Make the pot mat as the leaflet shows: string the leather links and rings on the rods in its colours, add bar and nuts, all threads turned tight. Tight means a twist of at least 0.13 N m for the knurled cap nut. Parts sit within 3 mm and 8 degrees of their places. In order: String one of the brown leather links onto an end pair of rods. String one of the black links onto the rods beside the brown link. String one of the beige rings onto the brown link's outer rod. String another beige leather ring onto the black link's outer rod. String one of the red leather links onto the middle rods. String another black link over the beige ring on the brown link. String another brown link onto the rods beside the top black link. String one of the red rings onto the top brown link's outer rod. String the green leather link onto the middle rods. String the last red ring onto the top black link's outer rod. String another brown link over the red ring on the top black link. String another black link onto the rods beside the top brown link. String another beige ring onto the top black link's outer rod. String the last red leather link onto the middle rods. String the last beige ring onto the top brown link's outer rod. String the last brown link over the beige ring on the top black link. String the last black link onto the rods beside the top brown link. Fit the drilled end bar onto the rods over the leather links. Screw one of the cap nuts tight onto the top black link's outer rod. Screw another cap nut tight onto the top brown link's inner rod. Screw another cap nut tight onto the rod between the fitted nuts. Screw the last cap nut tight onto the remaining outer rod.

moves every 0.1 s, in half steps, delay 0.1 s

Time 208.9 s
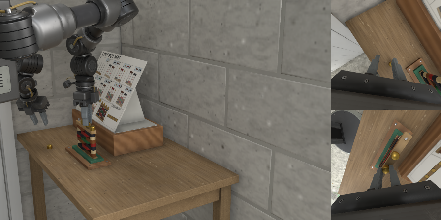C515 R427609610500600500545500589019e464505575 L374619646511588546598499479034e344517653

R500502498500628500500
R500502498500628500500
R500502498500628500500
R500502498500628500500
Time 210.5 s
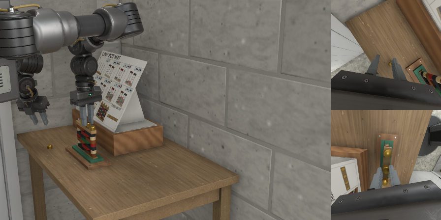C515 R428610610500600500421500439019e469516573 L374619645510588546598499479034e344517653

R500502500500612502510
R500502500500526500500e498490502
R500502500500436500500
R500498502500384500500
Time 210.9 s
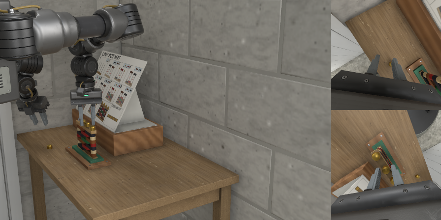C515 R428610610500600500408500460029e468514574 L374619646510588546598499479034e344517653

R498498500500372500500e489472506
R500498500500372500500
R500500500500372500500
R500500500500374500500e491474505
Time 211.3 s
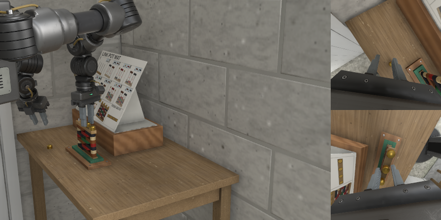C515 R427610610500600500473500404029e466509575 L374619646510588546598499479034e344517653

R500500500500372500500
R500498500500372500500e487472506
R498500500500372500500
R500498500500372500500e485472506
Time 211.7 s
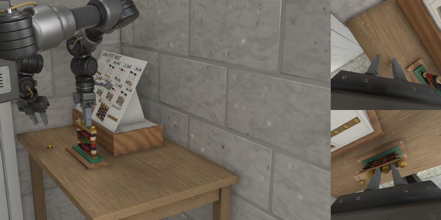C515 R427610610500600500559500419029e463504576 L374619646510588546598499479034e344517653

R500500498500374502500
R502498500500374502500e494486501
R500500500500372500500
R500500500500372500500e500502500
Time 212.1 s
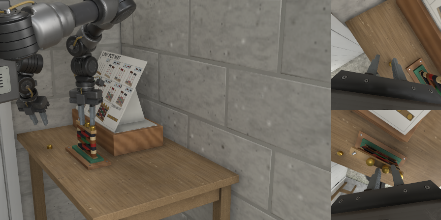C515 R428610610500600499599500484029e462501577 L374619646510588546598499479034e344517653

R500500500500374500500
R500500500500372500500e504504499
R500498500502372500500
R500500498500372502500e507506497
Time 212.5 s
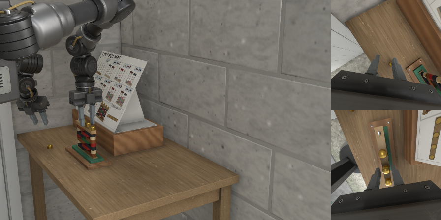C515 R427610610500600500566500575029e461500577 L374619646510588546598499479034e344517653

R500500500500372500500
R500500500500372500500e504506499
R500500500500372500500
R500500498500372500500
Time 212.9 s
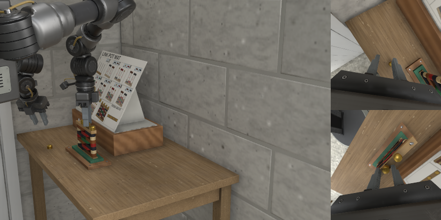C515 R427610610500600500494500600029e461500577 L374619646511588546598499479034e344517653

R500500500500388500479
R498498500500472500500
R498500500500564500500
R500500500500616500500
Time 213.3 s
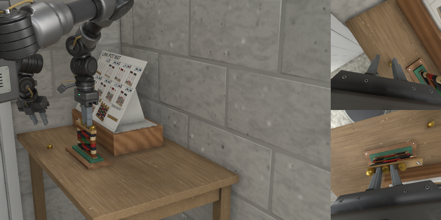C515 R427610610500600500459500591020e460500577 L373619646511588546598499479034e344517653

R502500500500628500500
R500500500500628500500
R500502500500626500500
R500502498500626500500
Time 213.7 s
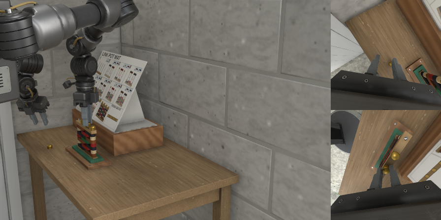C515 R427610610500600500545500589020e464506576 L374619646510588546598499479034e344517653

R500502498500628500500e515524492
R500502498500630500500
R500502498500630500500
R500502498500628500500
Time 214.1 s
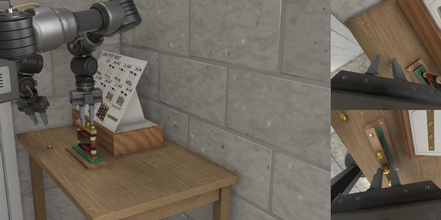C515 R427610610500600500598500519020e467511574 L374619646511588546598499479034e344517653

R500502498500626500500e509520495
R500502498500628500500
R500502498500628500500
R500502500500626500500e502510498
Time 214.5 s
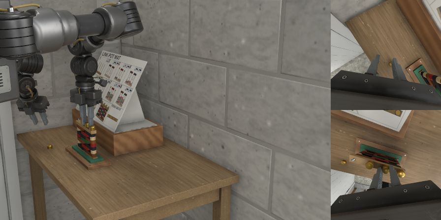C515 R427610610500600500576500435020e469516573 L374619646510588546598499479034e344517653

R500502500500626500500e502500500
R498502500500626500500
R498502500500626500500e500500502 Le500500500
R500502500500626502500
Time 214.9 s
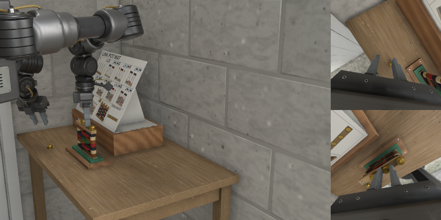C515 R428610610500600500498500400020e469516573 L374619645510588546598499479034e344517653

R500502500500628500500e498496502 Le500500500
R498502500500628500500e498496502
R498502500500628500500
R500502500500628500500e500500500
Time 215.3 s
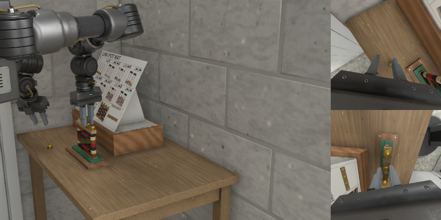C515 R427610610500600500420500439020e469516573 L374619645511588546598499479034e344517653

R500502500500618500500e502500500
R500502500500578500500
R500502500500534500500
hold
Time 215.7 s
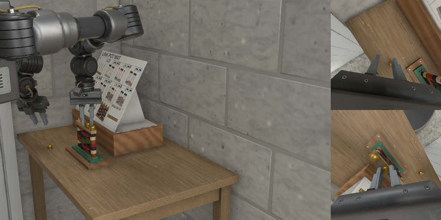C515 R427610610500600500400500492020e469517573 L374619646511588546598499479034e344517653

hold
R500502500500450500510e495488503
R500502500500400500500
R500502500500374500500
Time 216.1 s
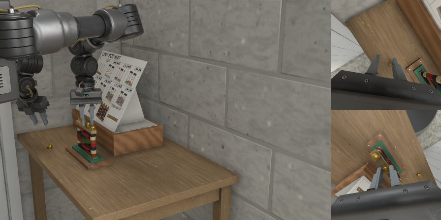C515 R428610610500600500408500462020e468514574 L374619645510588546598499479034e344517653

R500502500500372500500e489474506
R500498502500372500500
R500498500500374500500
R498498500500372500500e491474505
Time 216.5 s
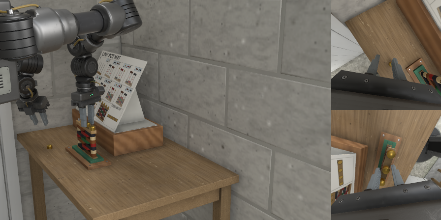C515 R428610610500600500462500407030e467511574 L374619646510588546598499479034e344517653

R498500498500374500500
R500498500500374500500e487470506
R500500500500376500500
R500498500500374500500
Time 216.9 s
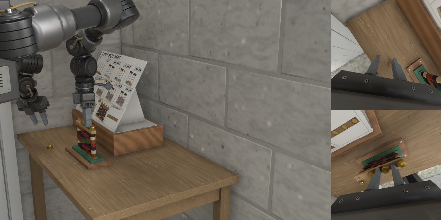C515 R427610610500600500557500418030e463504576 L374619646510588546598499479034e344517653

R500500500500374502500e485476506
R502500500500374502500e491484503
R500500500500374500500
R498500500500374500500e500500500
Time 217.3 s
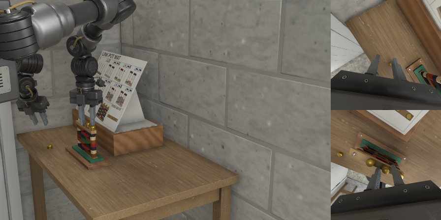C515 R427610610500600500600500493030e461501577 L374619646510588546598499479034e344517653

R500498500500374500500
R502500500500374500500e505500497
R500500500500374500500e504504499
R500500498500374502500e507506497
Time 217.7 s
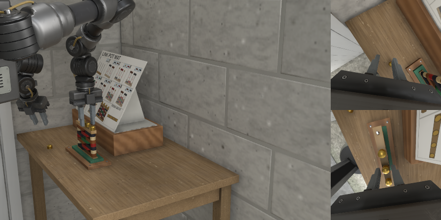C515 R427610610500600500569500572030e461501577 L374619646511588546598499479034e344517653

R500500500500374502500e502500498
R500500500500374500500
R498500500500372500500e500500500
R500498500500374500500
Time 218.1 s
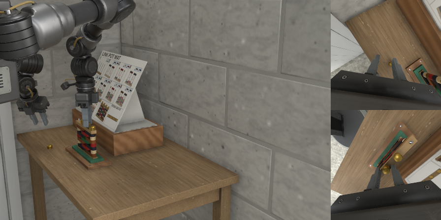C515 R427610610500600500486500599030e461500577 L374619646511588546598499479034e344517653

R500500500500392500479
R502500500500470500500
R498500500500560500500
R500500498500610500500
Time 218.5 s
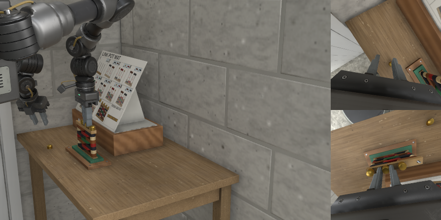C515 R427610610500600500463500593020e461501577 L374619646511588546598499479034e344517653

R500500500500620500500
R500500500500622500500
R500500500500622500500
R500500500500622500500e513522494
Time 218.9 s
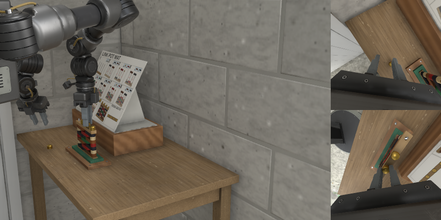C515 R428610610500600500545500589019e464506575 L374619646510588546598499479034e344517653

R500500500500622500500
R498500500500622500500
R498500500500622500500
R500500500500620500500
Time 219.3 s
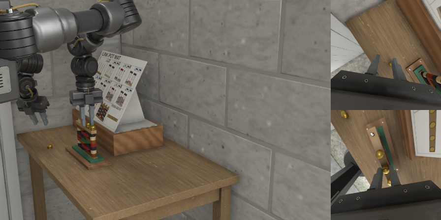C515 R427610610500600499597500525019e467511574 L374619646510588546598499479034e344517653

R500500500500622498500e507518497
R500500500500622498500
R500500500500620498500
R500502500500622500500e503514496
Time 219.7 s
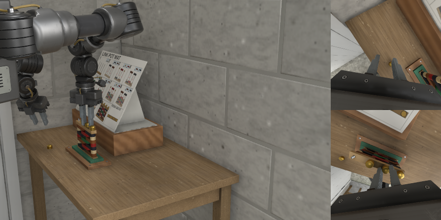C515 R427610610500600500588500452019e468514574 L374619646511588546598499479034e344517653

R500502500500620500500e500502500
R498502500500622500500
R498502500500620500500e500502500
R500502500500622500500e498494502
